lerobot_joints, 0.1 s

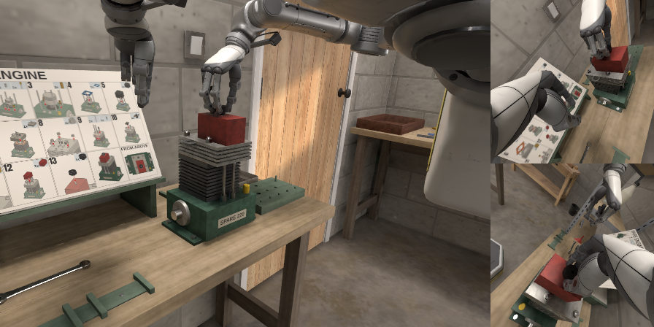R joints 84 49 -67 103 110 -60 -25, 613 -27 322, 0 -1 -100, -4 100 -1, 28, tips 15 29 134, 26 72 136, 7 74 135, -11 44 69. L joints 83 78 -75 129 75 -53 43, 594 194 352, 0 -1 -100, -82 58 0, 11, tips 15 -31 134, 17 -70 136, 7 -47 80, -11 -44 71. Torso joints 704. Base. Camera 43 512 422, 64 -71 -29, -73 -68 6
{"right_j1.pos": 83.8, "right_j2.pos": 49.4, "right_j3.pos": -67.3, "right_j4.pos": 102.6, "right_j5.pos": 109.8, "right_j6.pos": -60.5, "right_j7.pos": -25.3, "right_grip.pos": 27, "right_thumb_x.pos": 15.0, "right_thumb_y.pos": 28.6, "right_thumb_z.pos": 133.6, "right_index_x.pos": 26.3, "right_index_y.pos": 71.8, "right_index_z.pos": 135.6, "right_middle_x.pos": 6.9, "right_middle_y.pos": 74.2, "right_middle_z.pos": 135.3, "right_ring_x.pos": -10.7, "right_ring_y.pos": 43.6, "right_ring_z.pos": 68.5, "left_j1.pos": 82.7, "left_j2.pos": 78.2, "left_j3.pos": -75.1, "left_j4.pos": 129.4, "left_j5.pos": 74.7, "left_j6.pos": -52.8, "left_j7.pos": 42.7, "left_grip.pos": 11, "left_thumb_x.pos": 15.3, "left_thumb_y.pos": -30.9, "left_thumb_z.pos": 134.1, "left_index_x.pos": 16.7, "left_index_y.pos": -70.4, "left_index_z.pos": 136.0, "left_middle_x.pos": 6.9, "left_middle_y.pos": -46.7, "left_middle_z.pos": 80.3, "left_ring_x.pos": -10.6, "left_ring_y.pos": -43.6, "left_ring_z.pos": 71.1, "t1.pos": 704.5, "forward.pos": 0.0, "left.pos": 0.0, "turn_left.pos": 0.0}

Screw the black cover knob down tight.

{"right_j1.pos": 85.8, "right_j2.pos": 54.1, "right_j3.pos": -74.8, "right_j4.pos": 114.1, "right_j5.pos": 87.7, "right_j6.pos": -50.1, "right_j7.pos": 13.3, "right_grip.pos": 13, "right_thumb_x.pos": 15.6, "right_thumb_y.pos": 39.6, "right_thumb_z.pos": 131.1, "right_index_x.pos": 25.0, "right_index_y.pos": 64.0, "right_index_z.pos": 133.8, "right_middle_x.pos": 6.4, "right_middle_y.pos": 67.6, "right_middle_z.pos": 133.3, "right_ring_x.pos": -10.7, "right_ring_y.pos": 43.6, "right_ring_z.pos": 65.6, "left_j1.pos": 82.7, "left_j2.pos": 78.0, "left_j3.pos": -75.1, "left_j4.pos": 129.3, "left_j5.pos": 74.6, "left_j6.pos": -52.8, "left_j7.pos": 42.7, "left_grip.pos": 11, "left_thumb_x.pos": 14.8, "left_thumb_y.pos": -30.8, "left_thumb_z.pos": 134.1, "left_index_x.pos": 16.7, "left_index_y.pos": -70.2, "left_index_z.pos": 135.9, "left_middle_x.pos": 6.9, "left_middle_y.pos": -46.8, "left_middle_z.pos": 80.5, "left_ring_x.pos": -10.6, "left_ring_y.pos": -43.9, "left_ring_z.pos": 71.5, "t1.pos": 704.6, "forward.pos": 0.0, "left.pos": 0.0, "turn_left.pos": 0.0}
